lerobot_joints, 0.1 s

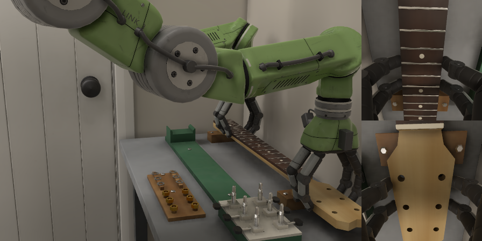R joints -15 20 24 52 140 118 154, 573 -66 901, 0 0 -100, 100 2 0, 69, tips 18 -42 146, 18 43 147, -18 41 147, -18 -41 146. L joints 18 25 12 63 137 124 119, 564 359 910, 0 0 -100, -100 -2 0, 45, tips 19 30 146, 18 -31 146, -18 -32 146, -18 31 146. Torso joints 827. Base. Camera 159 -706 1222, 22 94 -24, 97 -23 0
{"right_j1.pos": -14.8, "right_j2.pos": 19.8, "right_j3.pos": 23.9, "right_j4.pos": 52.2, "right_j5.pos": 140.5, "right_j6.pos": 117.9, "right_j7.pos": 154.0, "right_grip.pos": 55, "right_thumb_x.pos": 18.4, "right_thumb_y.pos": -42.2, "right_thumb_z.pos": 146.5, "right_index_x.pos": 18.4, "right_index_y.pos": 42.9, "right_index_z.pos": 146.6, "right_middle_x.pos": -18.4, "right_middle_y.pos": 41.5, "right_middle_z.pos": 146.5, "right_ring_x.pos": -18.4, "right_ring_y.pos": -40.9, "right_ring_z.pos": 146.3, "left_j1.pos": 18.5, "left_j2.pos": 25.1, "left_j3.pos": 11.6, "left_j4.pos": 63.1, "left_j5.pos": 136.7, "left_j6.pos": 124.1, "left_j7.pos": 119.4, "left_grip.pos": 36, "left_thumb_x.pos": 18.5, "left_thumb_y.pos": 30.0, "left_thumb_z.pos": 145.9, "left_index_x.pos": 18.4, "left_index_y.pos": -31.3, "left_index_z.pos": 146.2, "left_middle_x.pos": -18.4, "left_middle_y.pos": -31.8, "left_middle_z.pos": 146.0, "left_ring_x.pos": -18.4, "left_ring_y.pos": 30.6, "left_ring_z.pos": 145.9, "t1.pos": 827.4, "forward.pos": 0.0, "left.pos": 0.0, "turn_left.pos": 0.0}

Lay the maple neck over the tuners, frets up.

{"right_j1.pos": -14.8, "right_j2.pos": 18.7, "right_j3.pos": 26.9, "right_j4.pos": 53.4, "right_j5.pos": 137.9, "right_j6.pos": 122.3, "right_j7.pos": 151.4, "right_grip.pos": 43, "right_thumb_x.pos": 18.4, "right_thumb_y.pos": -13.0, "right_thumb_z.pos": 139.7, "right_index_x.pos": 18.4, "right_index_y.pos": 0.9, "right_index_z.pos": 134.6, "right_middle_x.pos": -18.4, "right_middle_y.pos": -2.2, "right_middle_z.pos": 132.8, "right_ring_x.pos": -18.4, "right_ring_y.pos": 1.5, "right_ring_z.pos": 132.7, "left_j1.pos": 18.5, "left_j2.pos": 24.0, "left_j3.pos": 14.5, "left_j4.pos": 64.6, "left_j5.pos": 133.4, "left_j6.pos": 129.4, "left_j7.pos": 116.1, "left_grip.pos": 24, "left_thumb_x.pos": 18.5, "left_thumb_y.pos": 2.7, "left_thumb_z.pos": 135.5, "left_index_x.pos": 18.4, "left_index_y.pos": 9.1, "left_index_z.pos": 128.7, "left_middle_x.pos": -18.4, "left_middle_y.pos": 8.6, "left_middle_z.pos": 129.3, "left_ring_x.pos": -18.4, "left_ring_y.pos": -8.8, "left_ring_z.pos": 129.3, "t1.pos": 827.7, "forward.pos": 0.2, "left.pos": 0.1, "turn_left.pos": 0.0}
